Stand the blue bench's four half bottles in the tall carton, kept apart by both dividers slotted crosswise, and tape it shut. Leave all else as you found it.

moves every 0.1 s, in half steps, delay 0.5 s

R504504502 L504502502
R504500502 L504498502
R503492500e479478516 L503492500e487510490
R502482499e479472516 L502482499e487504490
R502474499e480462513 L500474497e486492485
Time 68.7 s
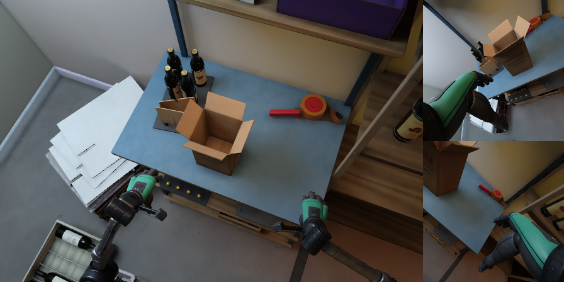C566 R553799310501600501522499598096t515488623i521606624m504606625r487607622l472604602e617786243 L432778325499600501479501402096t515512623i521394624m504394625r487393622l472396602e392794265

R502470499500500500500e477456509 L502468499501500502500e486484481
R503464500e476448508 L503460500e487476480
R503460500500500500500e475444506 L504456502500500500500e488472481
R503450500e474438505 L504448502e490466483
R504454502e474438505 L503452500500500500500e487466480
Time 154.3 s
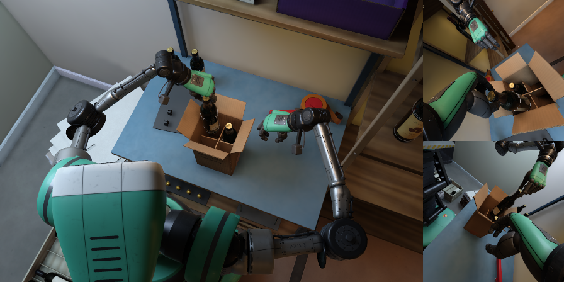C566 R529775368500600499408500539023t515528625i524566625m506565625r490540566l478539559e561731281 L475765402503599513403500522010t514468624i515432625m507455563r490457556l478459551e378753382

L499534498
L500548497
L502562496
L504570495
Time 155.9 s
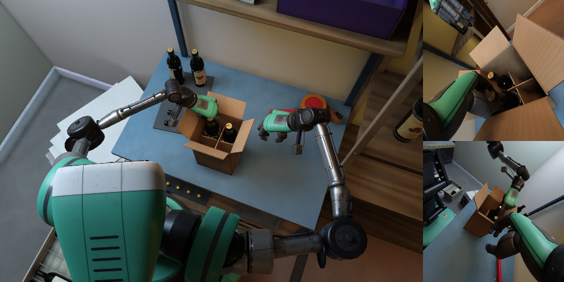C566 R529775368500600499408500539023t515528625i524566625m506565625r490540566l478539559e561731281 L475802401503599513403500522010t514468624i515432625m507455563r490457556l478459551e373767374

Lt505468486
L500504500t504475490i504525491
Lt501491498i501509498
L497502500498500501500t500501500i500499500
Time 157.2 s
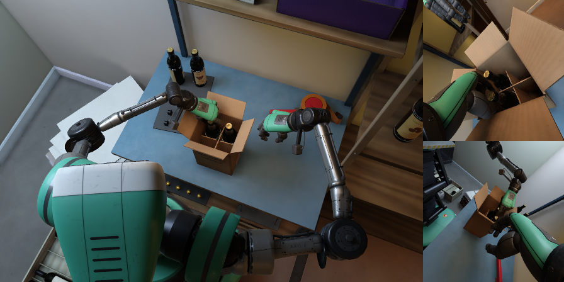C566 R529775368500600499408500539023t515528625i524566625m506565625r490540566l478539559e561731281 L475805400503599512403500522013t513470624i514428625m507455563r490457556l478459551e373768374

L477426547499478498500t502515501i500489500m500502508r500502504l500501504
L468458564498468497500i500493500m500500506r500503504l500501503
L464484572498464497500i500499500m500499504r500502504l500500502
L463498575499462496500
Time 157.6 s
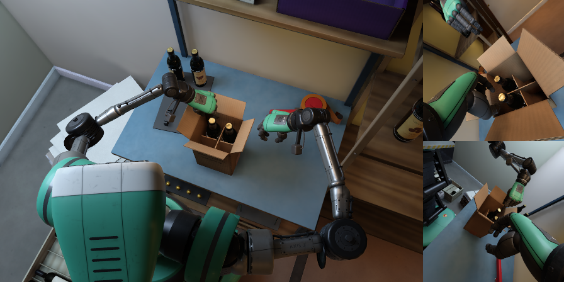C566 R529775368500600499408500539023t515528625i524566625m506565625r490540566l478539559e561731281 L474789401503599512402500522016t513472624i515427625m507455563r490457556l478459551e373764376

L465502573499460496500m500500502l501500502
L466502572499460496500r500499501
L467500569498462497500r500499501l500500502
L467500569499462498500r500499501l500500502
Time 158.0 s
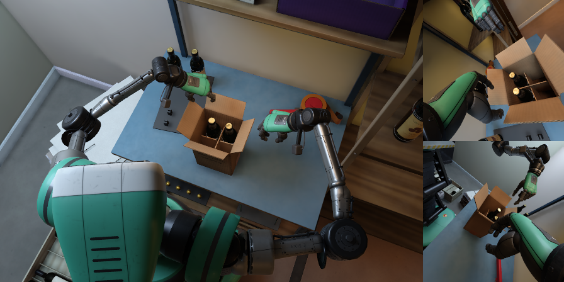C566 R529775368500600499408500539023t515528625i524566625m506565625r490540566l478539559e561731281 L470777411502599512400502504036t515487624i515417625m507457572r490460562l478461556e372758379

L465500571500462497500r500500501
L467500569499462496500
L466500568499462496500
L467498567500460497500e499488506
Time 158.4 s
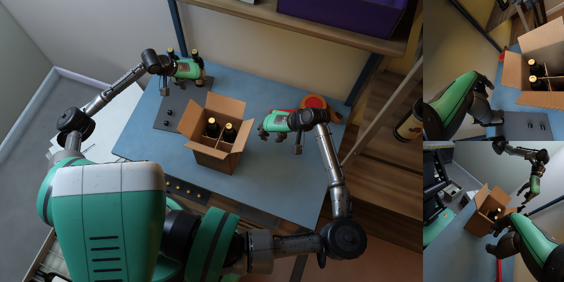C566 R529775368500600499408500539023t515528625i524566625m506565625r490540566l478539559e561731281 L462777426502599511403505476036t515489625i515418625m507457574r490460565l479461558e368757379

L467500567500460497500
L466500568499462496500
L467500569499462496500
L467500569500462497500
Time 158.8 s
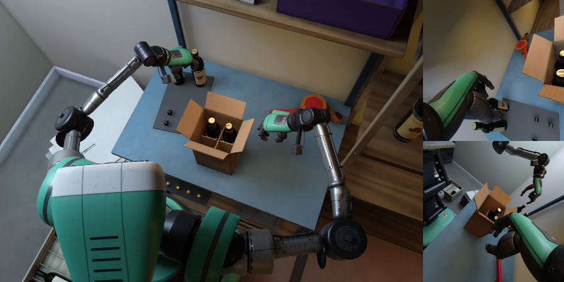C566 R529775368500600499408500539023t515528625i524566625m506565625r490540566l478539559e561731281 L455777441502600510413507451036t515489625i515418625m507457574r490460566l479461560e367756379

L467500569499462498500
L465500571498462497500
L466502572499460496500
L465504573500460497500
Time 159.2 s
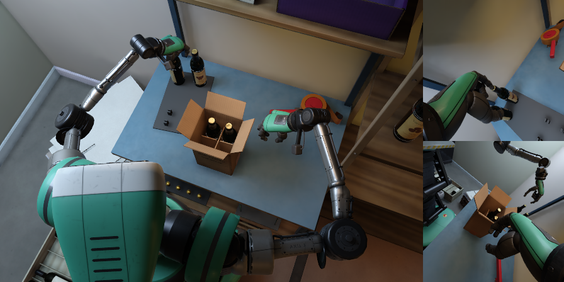C566 R529775368500600499408500539023t515528625i524566625m506565625r490540566l478539559e561731281 L448777455502600509431508429036t515489625i515418625m507457575r490460566l479461560e368754380

L466512572500462497500
L471540561500470497500
L479568546500478500500
L488572524500488500500
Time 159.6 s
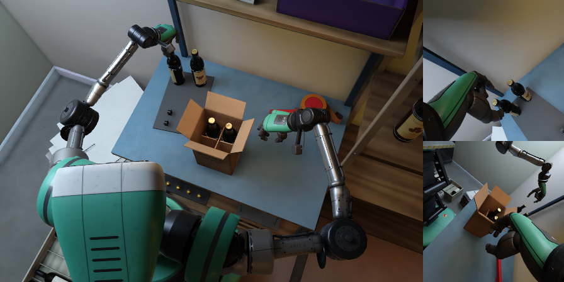C566 R529775368500600499408500539023t515528625i524566625m506565625r490540566l478539559e561731281 L441777470502600508453508412036t515489625i515418625m507457575r490460566l479461560e373751382

L496554508
L500530500
hold
hold
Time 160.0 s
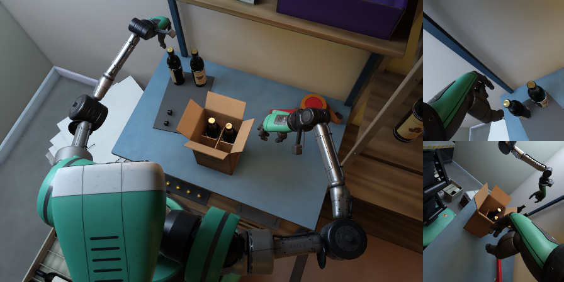C566 R529775368500600499408500539023t515528625i524566625m506565625r490540566l478539559e561731281 L434783484503600508476508403036t515489625i515418625m507457575r490460566l479461560e381747384

hold
hold
hold
hold
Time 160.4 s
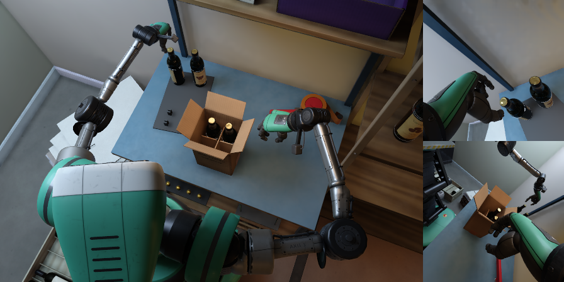C566 R529775368500600499408500539023t515528625i524566625m506565625r490540566l478539559e561731281 L433792486502600508479508403036t515489625i515418625m507457575r490460566l479461560e385749384

L500500500
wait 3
L502518499t500495500i500505500
L502536499
L502548499i500505500
L500548500503500500500t500496500i500505500
L500544500t500496500
